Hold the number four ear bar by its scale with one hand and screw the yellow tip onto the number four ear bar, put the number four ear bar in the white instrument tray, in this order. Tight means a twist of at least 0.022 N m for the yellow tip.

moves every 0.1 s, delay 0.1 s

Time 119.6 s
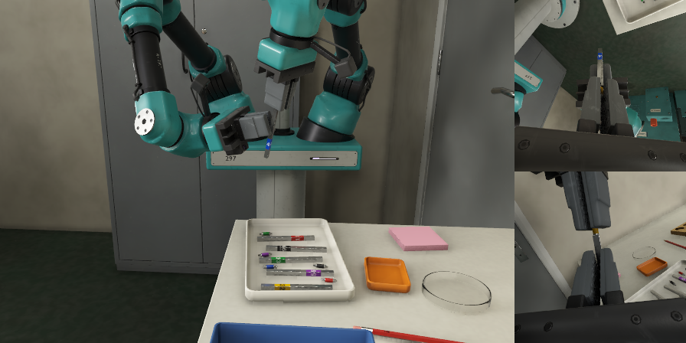C517 R507538447584479450454521414006 L509529444484594531421506440005

L500500500491549515500
L500500500491549516500
L500500500493539512507
L500501500497519506500
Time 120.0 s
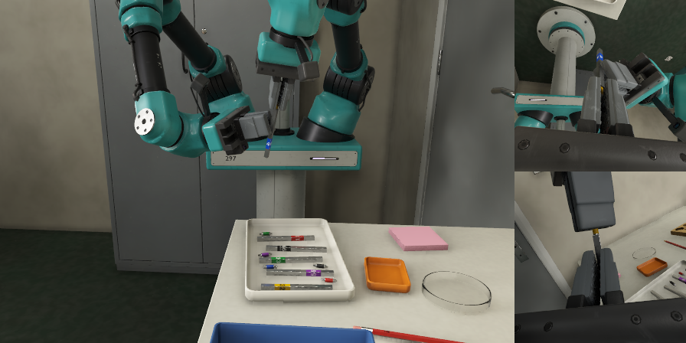C517 R507538447584479450454521414006 L509529444484594530402482504008

L500500500
hold
L500500500502488496500
L500500500505469490500
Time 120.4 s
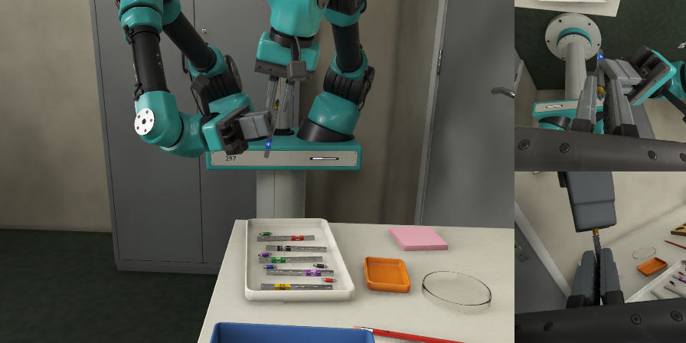C517 R507538447584478450454521414006 L509529444484594531402481506012

L500500500508455486500
L500500500509451484500
L500500500509450484500
L500500500508450484500
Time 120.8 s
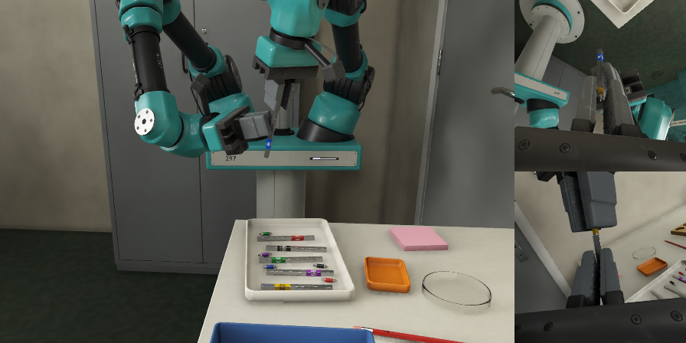C517 R507538447584478450454521414006 L509529444484594531423508436012

L500500500508450484500
L500500500509450484500
L500500500509450484500
L500500500509450484500
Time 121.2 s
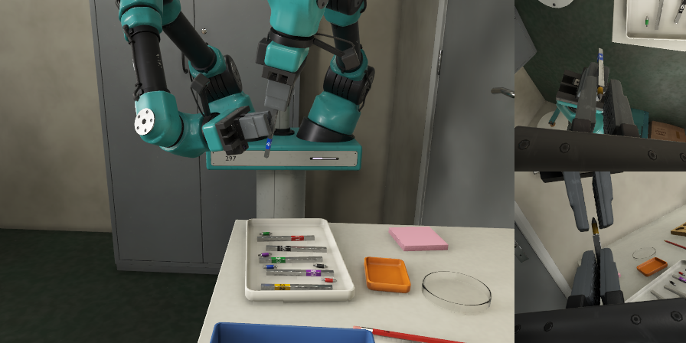C517 R507538447584478450454521414006 L510529444484594531492530405012

L500500500508451485500
L500500500508451485500
L500500500509451485500
L500500500509450484500
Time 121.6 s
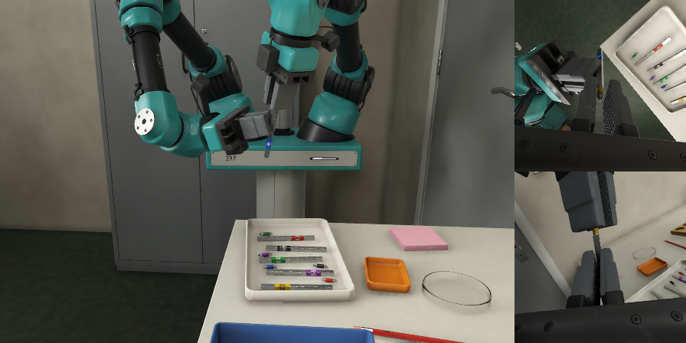C517 R507538447584478450454521414006 L509529444483594530564534431012

L500500500509450484500
L500500500509450484500
L500500500509450484500
L500500500508451485500
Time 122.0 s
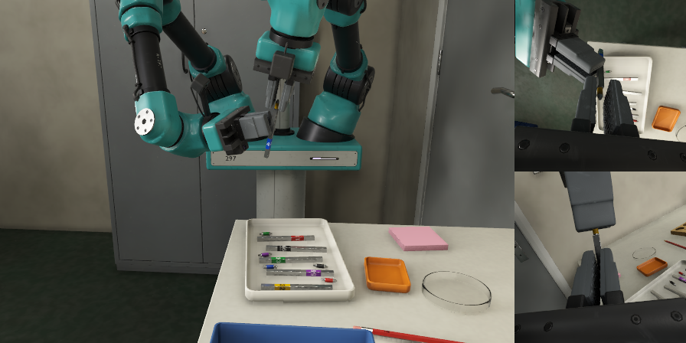C517 R507538447584478450454521414006 L509529444484594531599517500012

L500500500508451485500
L500500500509451484500
L500500500509451484500
L500500500506462488500
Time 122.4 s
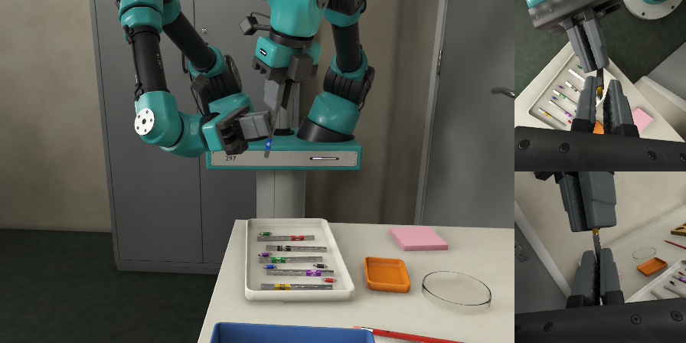C517 R507538447584478450454521414006 L509529444484594531574490567012

L500500500503480494500
hold
hold
L500500500500501500494
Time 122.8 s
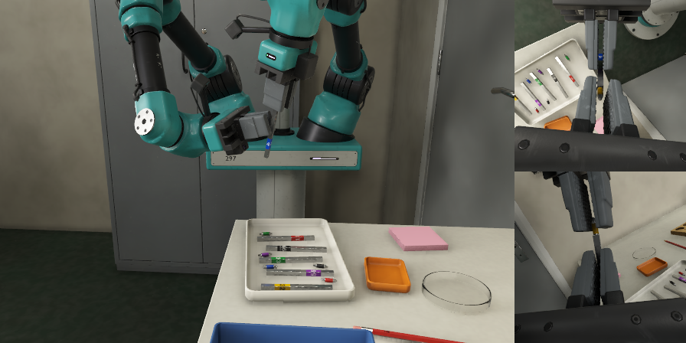C517 R507538447584478450454521414006 L509530444484594531560485579012

hold
hold
hold
L500500500498511504500
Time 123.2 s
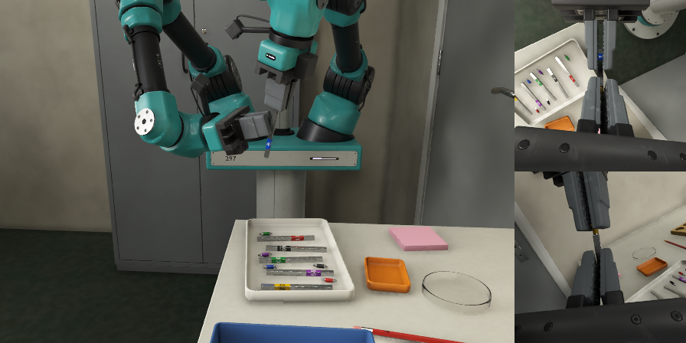C517 R507538447584478450454521414006 L509530444484594531561485578005

L500500500494531510500
L500500500492545514500
L500500500492549516500
L500500500492550516500
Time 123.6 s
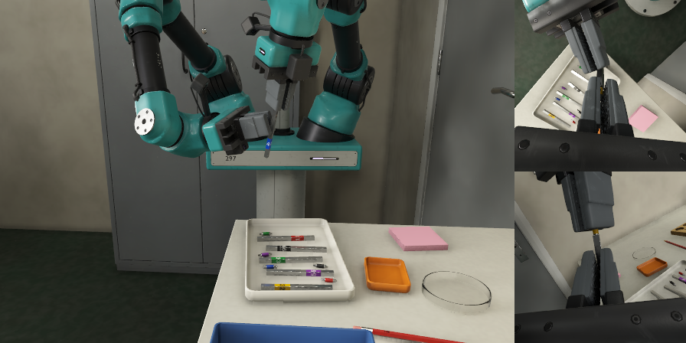C517 R507538447584478450454521414006 L509530444484594531595506532005

L500500500491550516500
L500500500491550516500
L500500500491549515500
L500500500491549515500
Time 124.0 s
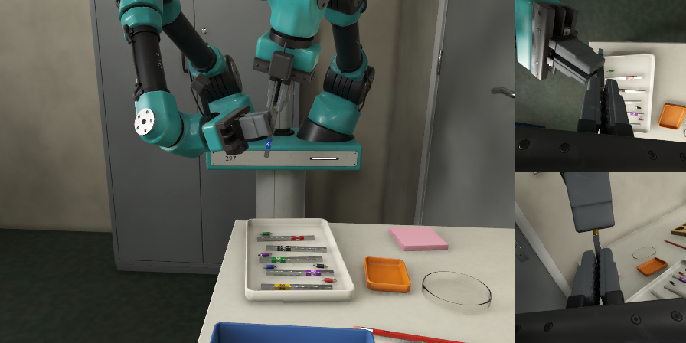C517 R507538447584479450454521414006 L509530444484594530586528458005

L500499500491550516500
L500500500492550516500
L500500500492550516500
L500500500491549515500
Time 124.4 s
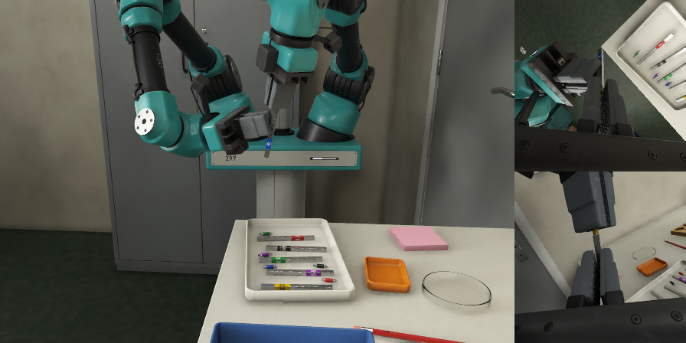C517 R507538447584478450454521414006 L509530444484594531525534410005

L500499500491549516500
L500499500491550516500
L500500500491550516500
L500500500491550516500
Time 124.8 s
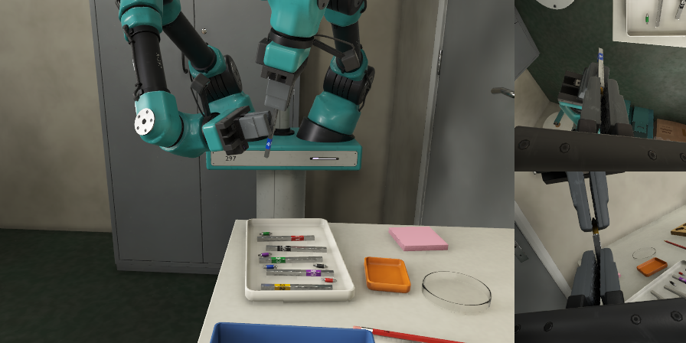C517 R507538447584478450454521414006 L509529444483594530449518416005

L500500500492549515500
L500500500491550515500
L500500500491549516500
L500499500491549516500
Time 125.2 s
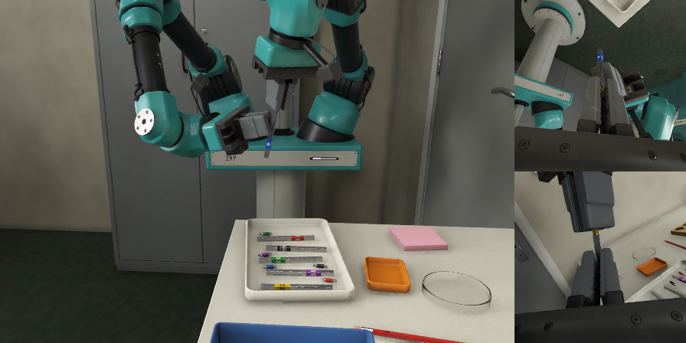C517 R507538447584478450454521414006 L509530444484594530404492473005

L500500500493538512500
L500500500497519506500
hold
hold
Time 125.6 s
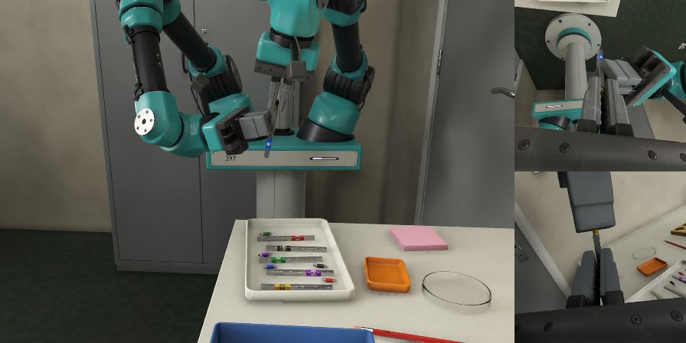C517 R507538447584478450454521414006 L509530444484594531402480508005

L500499500500499500507
hold
L500500500
hold
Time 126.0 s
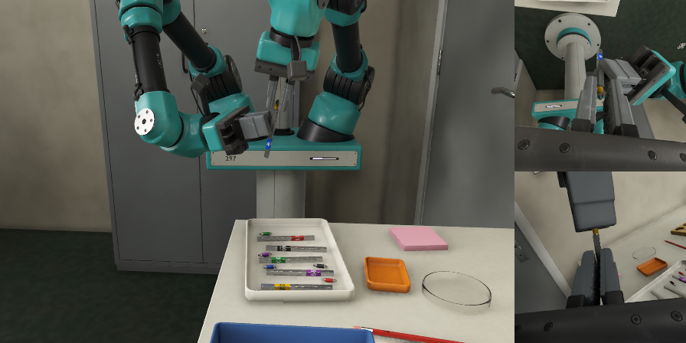C517 R507538447584478450454521414006 L509529444483594530402480508012

L500501500501497499500
L500500500503480493500
L500500500506462488500
L500499500508454485500
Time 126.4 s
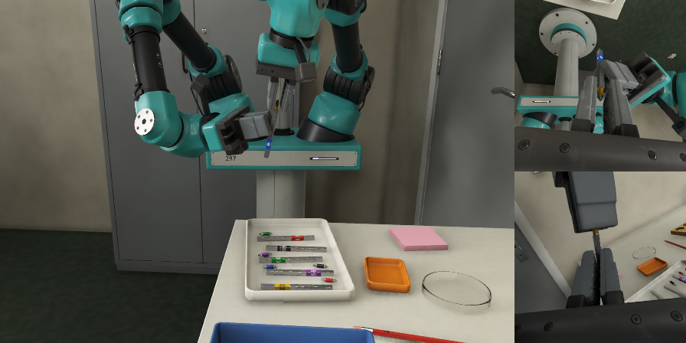C517 R507538447584478450454521414006 L509529444484594530402487487012

L500500500509452485500
L500500500508452485500
L501500500508452485500
L500500500509453485500
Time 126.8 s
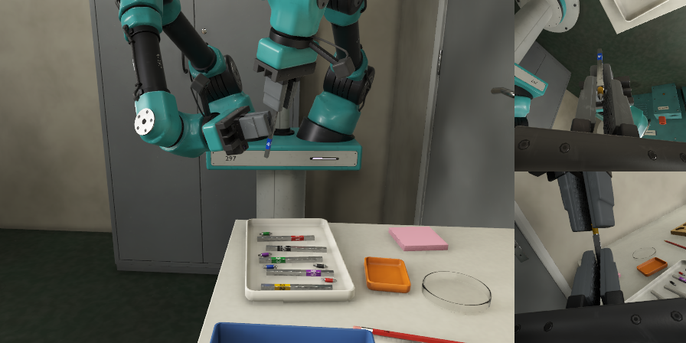C517 R507538447584478450454521414006 L509529444484594530442516420012

L500500500509452485500
L500501500508452485500
L500500500508452485500
L500500500509452485500
